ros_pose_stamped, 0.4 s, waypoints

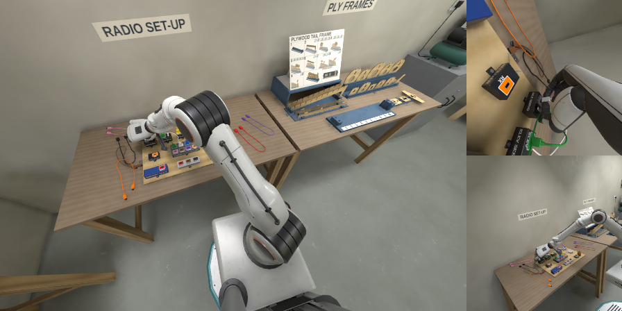R 718 472 46, 60 8 -80, -3 100 8, 0, tips 21 53 151, 25 87 157, 9 62 101, -14 57 92, -31 56 81. Base. Camera 12 140 714, 57 -15 -81, -25 -97 0
pose: {position: {x: 0.7185, y: 0.4719, z: 0.0465}, orientation: {x: 0.000, y: 0.948, z: 0.045, w: 0.316}}
gripper: {position: 0.0000}
thumb: {thumb_x: 0.0207, thumb_y: 0.0533, thumb_z: 0.1515}
index: {index_x: 0.0251, index_y: 0.0870, index_z: 0.1568}
middle: {middle_x: 0.0087, middle_y: 0.0619, middle_z: 0.1006}
ring: {ring_x: -0.0144, ring_y: 0.0573, ring_z: 0.0919}
little: {little_x: -0.0307, little_y: 0.0564, little_z: 0.0808}
base: {forward: 0.0000, left: 0.0000, turn_left: 0.000}

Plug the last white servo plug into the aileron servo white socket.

pose: {position: {x: 0.7182, y: 0.4718, z: 0.0531}, orientation: {x: -0.008, y: 0.946, z: 0.041, w: 0.320}}
gripper: {position: 0.0119}
thumb: {thumb_x: 0.0286, thumb_y: 0.0409, thumb_z: 0.1569}
index: {index_x: 0.0250, index_y: 0.0864, index_z: 0.1567}
middle: {middle_x: 0.0086, middle_y: 0.0624, middle_z: 0.1106}
ring: {ring_x: -0.0143, ring_y: 0.0575, ring_z: 0.0942}
little: {little_x: -0.0297, little_y: 0.0558, little_z: 0.0839}
